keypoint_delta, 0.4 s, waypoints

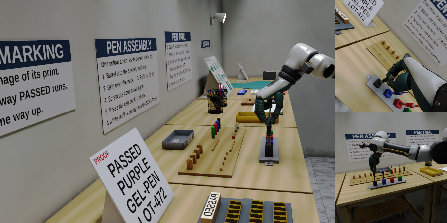R 312 265 1083, 0 100 -1, -100 0 6, 1, tips 14 39 124, 24 56 125, 6 54 125, -10 41 58, -21 40 52. Base. Camera 394, -1 20 98, 100 5 0

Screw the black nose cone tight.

R499500497489500490512500514t502510496i498494498m500496498r499501499l500502498 B500500500
